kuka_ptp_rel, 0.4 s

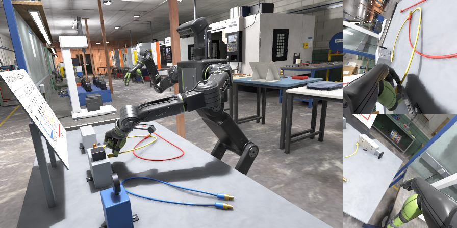R joints 2 66 55 130 -95 116 -159, 286 -422 255, 0 0 -100, 100 0 0, 96, tips 15 -12 123, 21 106 124, 4 106 125, -13 107 122, -28 104 102. L joints 80 45 -90 64 125 -55 -101, 611 237 43, 43 -5 -90, 11 99 0, 0, tips 18 -39 106, 19 -54 108, 7 -44 65, -9 -41 58, -21 -40 53. Torso joints 404. Base. Camera 748 1100 420, -42 -87 -25, -89 45 -7

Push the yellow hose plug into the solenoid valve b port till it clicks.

L: PTP_REL {A1 -0.08, A2 0.48, A3 -0.05, A4 0.91, A5 -0.20, A6 0.35, A7 0.34}
L: GRIP(0.2)
L: SET_middle({middle_x 0.0, middle_y -0.5, middle_z -0.9})
L: SET_ring({ring_x -0.5, ring_y -0.4, ring_z -0.9})
L: SET_little({little_x -0.2, little_y -0.7, little_z -1.4})
